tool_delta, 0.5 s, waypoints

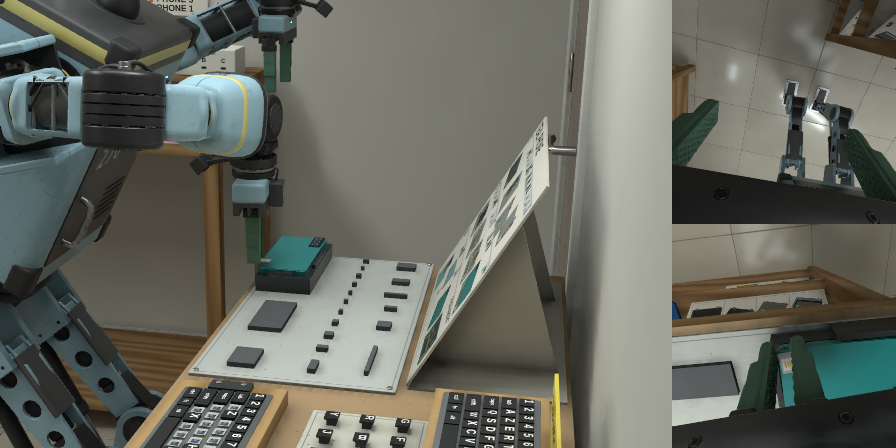R -116 495 1472, 0 100 0, 6 0 100, 14. L -103 301 1893, 0 100 0, -17 0 -98, 110. Base. Camera 1405, 0 29 96, 100 -1 0

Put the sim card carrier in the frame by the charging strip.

R527517513500500499486 L500500499 B500500500
